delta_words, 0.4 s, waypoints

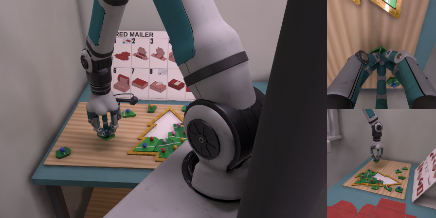R -188 552 719, 0 100 0, -84 0 -55, 10, tips 0 -12 147, 13 -4 147, 8 11 147, -8 11 147, -12 -3 147. Base. Camera 1412, 0 55 84, 100 0 0

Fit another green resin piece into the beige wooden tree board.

R right 113 up 6 away 50 ccw 27 close 10t500505498i495502497m496495497r504495497l507502496 B500500500
